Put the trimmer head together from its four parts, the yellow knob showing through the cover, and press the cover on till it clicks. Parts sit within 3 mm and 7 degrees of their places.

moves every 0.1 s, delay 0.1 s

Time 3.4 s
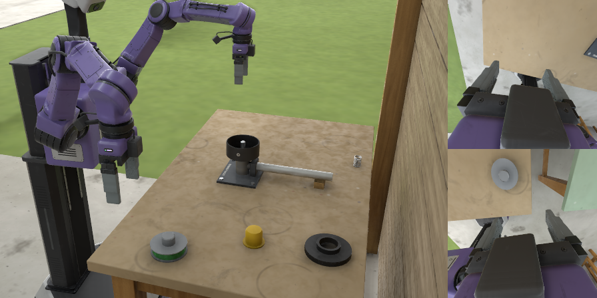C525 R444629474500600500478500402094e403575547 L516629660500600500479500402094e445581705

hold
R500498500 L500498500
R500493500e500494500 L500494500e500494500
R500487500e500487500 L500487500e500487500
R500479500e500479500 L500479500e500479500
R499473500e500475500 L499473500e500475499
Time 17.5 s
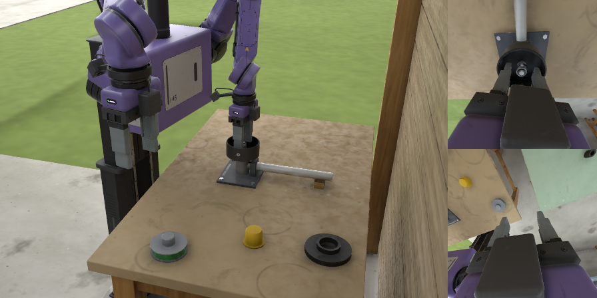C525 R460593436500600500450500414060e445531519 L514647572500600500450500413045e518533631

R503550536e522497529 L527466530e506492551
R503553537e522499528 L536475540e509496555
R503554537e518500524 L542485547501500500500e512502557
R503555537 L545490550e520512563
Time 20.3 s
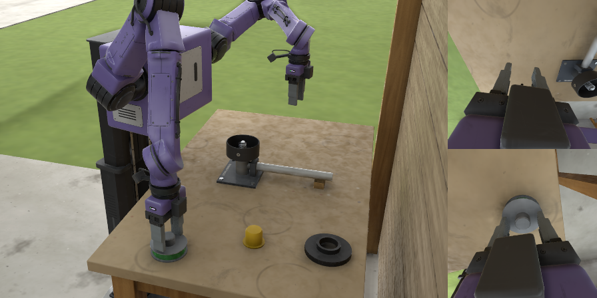C525 R465669480500600500450500414060e463539519 L559636620500600500450500414045e536569700

R500500500500500500460
R500500500500500500460
R500500500500500500460
R500500500500500500490
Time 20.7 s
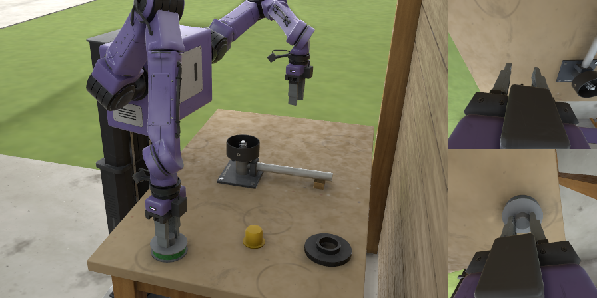C525 R465669480500600500450500414031e463539519 L559636620500600500450500414045e536569700

R500500500500500500490
R500500500500500500490
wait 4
R501488501
R504476503
R514464510
R525461518
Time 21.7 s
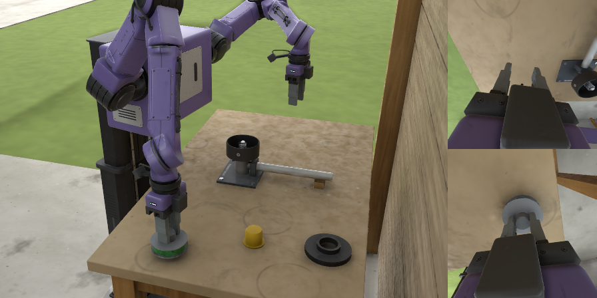C525 R467663481500600500450500414031e463536525 L559636620500600500450500414045e536569700

R538465527
R546472532e501493548
R552479537e495494535
R554484539e490493523
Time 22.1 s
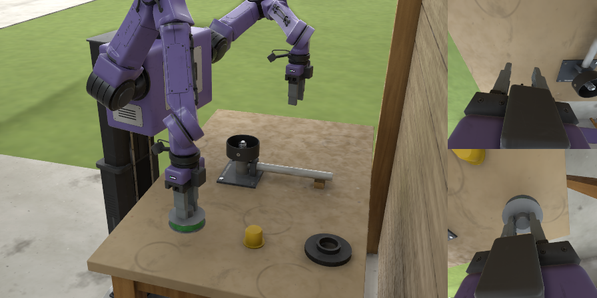C525 R480652490499600499450499414031e464534542 L559636621500600500450500414045e536569700

R553485542e487493515
R552486546e487493510
R549485550e487493508
R546485553e488494505
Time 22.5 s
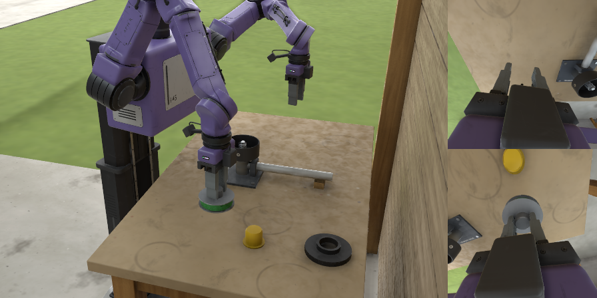C525 R498648504499600499450499414031e460531547 L559636620500600500450500414045e536569700

R540484557e487494504
R536484559e487494502
R529483563e487494501
R524483565e487494499
